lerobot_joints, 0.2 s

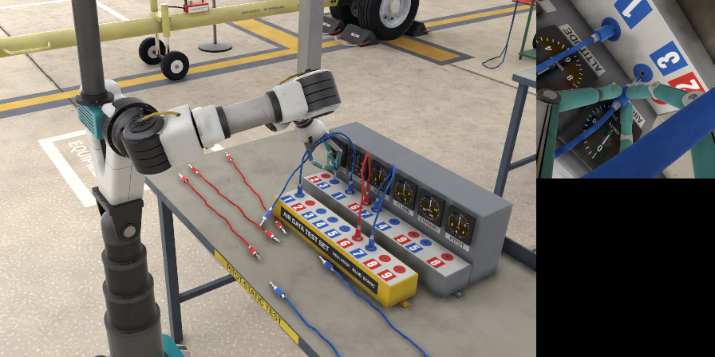R joints 108 22 -126 107 59 -62 -14, 698 -58 134, 54 -10 -84, -27 92 -28, 10, tips 0 -12 199, 7 3 198, -12 8 200. Torso joints 378. Base. Camera -408 -1311 1020, 49 72 -49, 83 -56 1
{"j1.pos": 107.8, "j2.pos": 22.4, "j3.pos": -126.3, "j4.pos": 106.6, "j5.pos": 59.3, "j6.pos": -62.0, "j7.pos": -13.6, "grip.pos": 6, "thumb_x.pos": 0.0, "thumb_y.pos": -12.1, "thumb_z.pos": 199.0, "index_x.pos": 6.9, "index_y.pos": 3.1, "index_z.pos": 197.9, "middle_x.pos": -12.0, "middle_y.pos": 8.4, "middle_z.pos": 199.7, "t1.pos": 377.8, "forward.pos": 0.0, "left.pos": 0.0, "turn_left.pos": 0.0}

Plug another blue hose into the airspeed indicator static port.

{"j1.pos": 106.0, "j2.pos": 22.8, "j3.pos": -126.7, "j4.pos": 108.3, "j5.pos": 52.7, "j6.pos": -64.4, "j7.pos": -10.2, "grip.pos": 0, "thumb_x.pos": 0.0, "thumb_y.pos": -6.4, "thumb_z.pos": 197.1, "index_x.pos": 3.9, "index_y.pos": 2.2, "index_z.pos": 196.9, "middle_x.pos": -4.0, "middle_y.pos": 2.4, "middle_z.pos": 196.7, "t1.pos": 377.4, "forward.pos": 0.0, "left.pos": -0.3, "turn_left.pos": 0.0}
